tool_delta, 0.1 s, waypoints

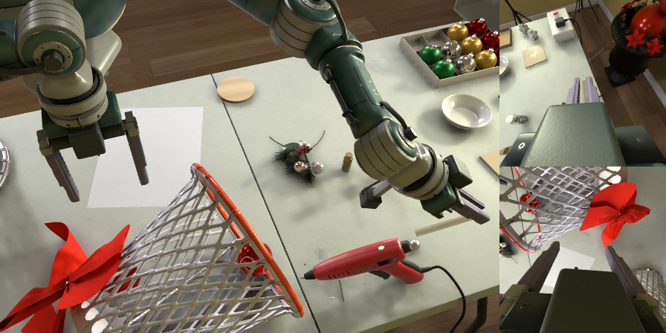R -190 502 385, 0 100 0, -95 0 -31, 80. L 331 584 394, 75 66 6, 7 1 -100, 9. Camera 769, 0 77 64, 100 0 0

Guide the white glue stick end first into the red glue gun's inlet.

R500500500 L487512504499498500491
